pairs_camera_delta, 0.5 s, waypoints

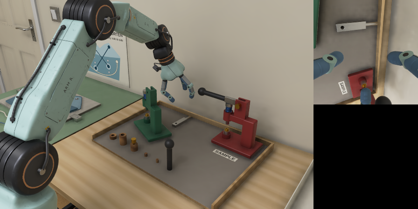R 101 -42 1173, 40 77 49, 89 -46 0, 73, tips 0 -45 146, 39 23 146, -39 22 147. Base. Camera 653, -3 -89 -45

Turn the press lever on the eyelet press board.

position x=+16 y=+51 z=+48 rotation rx=+0.6 ry=-0.1 rz=+0.1 grip=+1 thumb thumb_x=+0 thumb_y=+0 thumb_z=+0 index index_x=+1 index_y=+0 index_z=+0 middle middle_x=+0 middle_y=+1 middle_z=+0 | base forward=+0 left=+0 turn_left=+0.0
